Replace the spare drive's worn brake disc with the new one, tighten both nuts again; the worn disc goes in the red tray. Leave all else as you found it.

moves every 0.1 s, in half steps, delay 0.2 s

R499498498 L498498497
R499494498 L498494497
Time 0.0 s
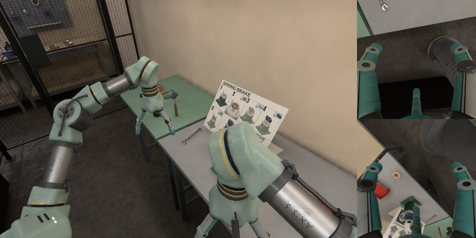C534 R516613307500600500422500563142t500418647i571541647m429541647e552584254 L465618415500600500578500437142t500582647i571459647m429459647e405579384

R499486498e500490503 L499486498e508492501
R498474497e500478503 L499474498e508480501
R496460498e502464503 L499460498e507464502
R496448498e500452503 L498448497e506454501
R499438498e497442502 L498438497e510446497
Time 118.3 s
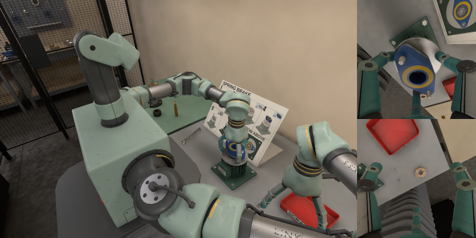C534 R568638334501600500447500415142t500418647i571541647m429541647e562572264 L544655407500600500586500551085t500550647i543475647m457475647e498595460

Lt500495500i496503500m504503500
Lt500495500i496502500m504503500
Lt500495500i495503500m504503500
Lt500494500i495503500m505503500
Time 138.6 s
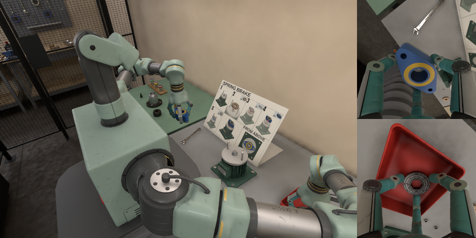C534 R597683351501600500414500450056t500463646i532519647m470518646e572597291 L488635453500600500586500551056t500539647i530483646m470485646e431580493

R499442497m496502500
R490428494502502501500t500497500i503502500m495502500
R471426483502508501500m496502500
R444434469500514500500t500497500i502502500m496502500
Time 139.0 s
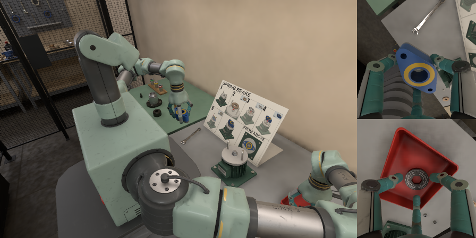C534 R597677352501600500414500450062t500460646i534520647m468519646e572595290 L489635453500600500586500551056t500539647i530483646m470485646e431580493

R417454453500520500500t500498500i502501500
R396470440499524502500t500497500i503502500m497502500 Lm506510497
R382480432501528503500i502501500
R378482432501530503500t500497500i503502500m497502500
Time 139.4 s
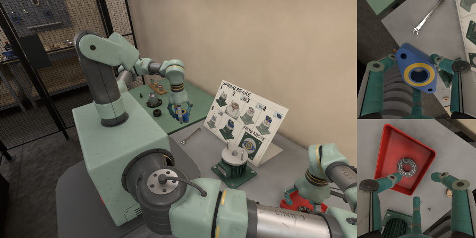C534 R588667347501600500410501457068t500458646i536521647m464521646e570589282 L488635453500600500586500551056t500539647i530483646m470485646e431580493

R378482432499530502500i502501500m498501500
R385490436499528502500t500497500i502501500m498501500
R397506443499524502500
R420524455499520502500
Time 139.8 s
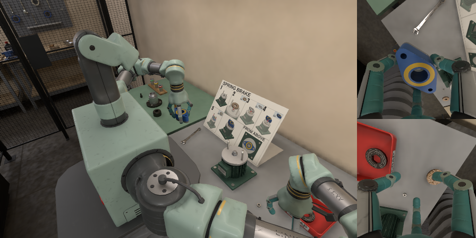C534 R565664334500600500403500475074t500455646i539523646m461523646e564589265 L488635453500600500586500551056t500539647i530483646m470485646e431580493

R451534473e492514486
R478532487e499510497
R493520496m499500500
R498508499
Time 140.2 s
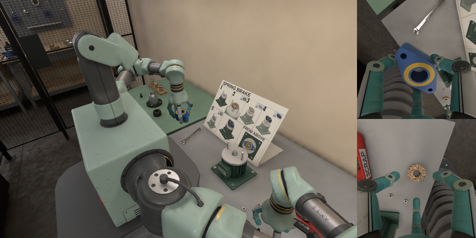C534 R555669328500600500401500483076t500453646i540523646m461523646e561592261 L488635453500600500586500551056t500539647i530483646m470485646e431580493

hold
hold
R498506499
R498516499503500499500
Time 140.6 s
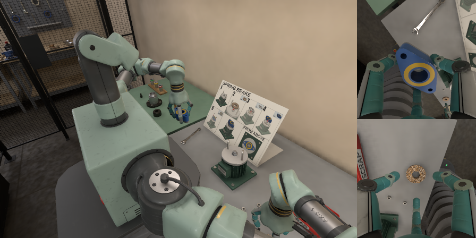C534 R555671328499600500401499483076t500453646i540523646m460523646e561592261 L489635453500600500586500551056t500539647i530483646m470485646e431580493

R497534501
R497548501
R497552501
R498546499
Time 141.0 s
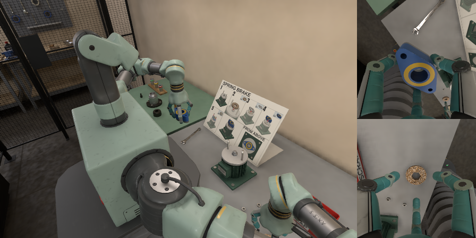C534 R555674329500600500401500483076t500453646i540523646m460523646e561593261 L488635453500600500586500551056t500539647i530483646m470485646e431580493

R498536499
R498526499
R498516499
hold
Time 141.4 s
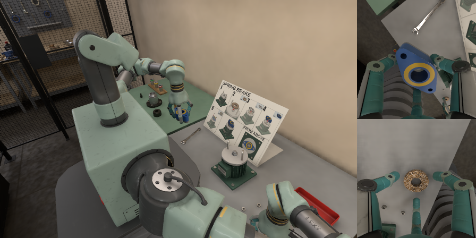C534 R555683329500600500401500483076t500453646i540523646m460523646e561599263 L489635453500600500586500551056t500539647i530483646m470485646e431580493

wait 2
R498498499
R498502499
R498504499
R498508499
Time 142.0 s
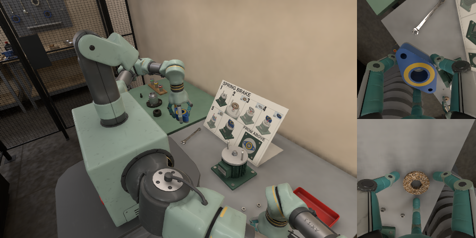C534 R555684329500600501401500483076t500453646i540523646m460523646e561599263 L488635453500600500586500551056t500539647i530483646m470485646e431580493

R498508499
R498498499
hold
R499496497i500501501
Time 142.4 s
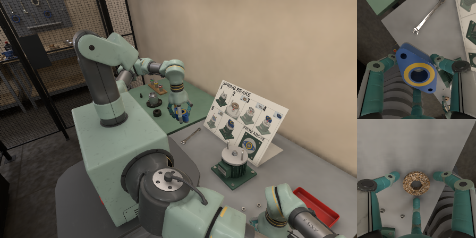C534 R555685329500600500401500483076t500453646i540523646m460523646e561600264 L488635453500600500586500551056t500539647i530483646m470485646e431580493

hold
hold
hold
Rt500504500i497498500m504498500
Rt500505500i496497500
